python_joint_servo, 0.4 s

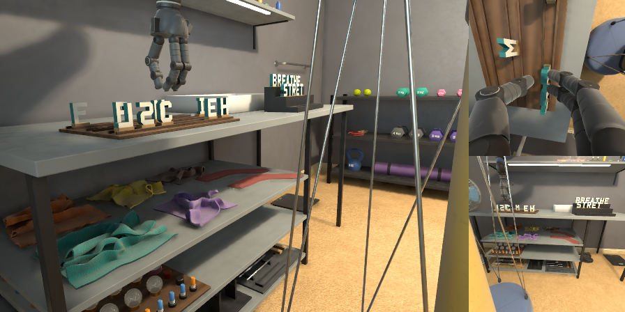R joints 83 6 -113 108 -71 -21 7, 569 121 927, 12 0 -99, -99 -8 -12, 24, tips 0 -37 177, 15 10 178, -15 11 178. Torso joints 912. Base. Camera -118 645 906, 64 -74 -21, -76 -65 -2
arm.servo_j([1.454, 0.110, -1.970, 1.892, -1.243, -0.361, 0.125])
arm.gripper.move(0.024)
arm.move_thumb(0.000, -0.037, 0.177)
arm.move_index(0.015, 0.010, 0.178)
arm.move_middle(-0.015, 0.011, 0.178)
torso.move(0.912)
base.move(0.000, 0.000, 0.000)

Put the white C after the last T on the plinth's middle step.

arm.servo_j([1.428, 0.091, -1.981, 1.859, -1.225, -0.383, 0.110])
arm.move_thumb(0.000, -0.036, 0.177)
arm.move_index(0.015, 0.011, 0.178)
base.move(0.000, 0.000, 0.001)
